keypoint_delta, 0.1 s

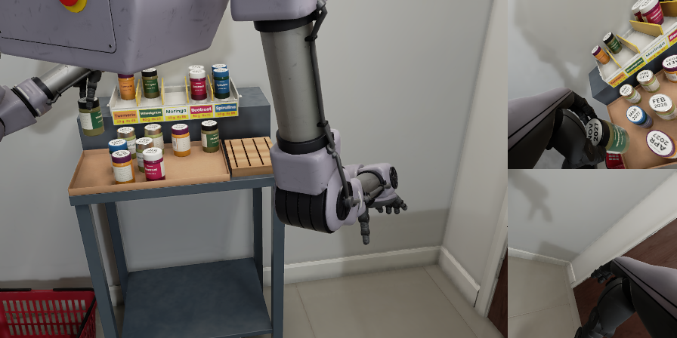R 284 624 923, 27 96 5, 55 -20 81, 96, tips 15 -12 123, 26 105 124, 5 106 125, -16 106 122, -40 102 103. L -413 351 1076, -20 97 -9, 40 0 -92, 43, tips 14 -18 124, 23 -76 126, 5 -74 125, -12 -42 56, -28 -40 51. Base. Camera 1365, -1 45 89, 100 2 0

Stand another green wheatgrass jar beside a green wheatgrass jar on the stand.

R500500500 L510486521486500518509500495t501483497i499510499m500510498r500499500l500500500 B500500500
